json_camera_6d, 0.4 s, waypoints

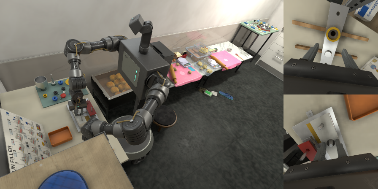R -440 133 1211, -17 69 71, -91 17 -38, 31. L -302 365 1058, -17 68 71, -68 44 -59, 72. Base. Camera 1118, 17 -69 -71
{"right": {"position": [-0.440, 0.133, 1.211], "rotation": [0.382, 0.708, -0.594, -0.908, 0.170, -0.383], "gripper": 0.031}, "left": {"position": [-0.302, 0.365, 1.058], "rotation": [0.715, 0.581, -0.389, -0.678, 0.440, -0.589], "gripper": 0.072}, "base": [0.000, 0.000, 0.000]}

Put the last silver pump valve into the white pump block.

{"right": {"position": [-0.440, 0.101, 1.204], "rotation": [0.383, 0.707, -0.595, -0.908, 0.170, -0.382], "gripper": 0.031}, "left": {"position": [-0.302, 0.365, 1.058], "rotation": [0.715, 0.581, -0.389, -0.678, 0.440, -0.589], "gripper": 0.072}, "base": [0.000, 0.000, 0.000]}
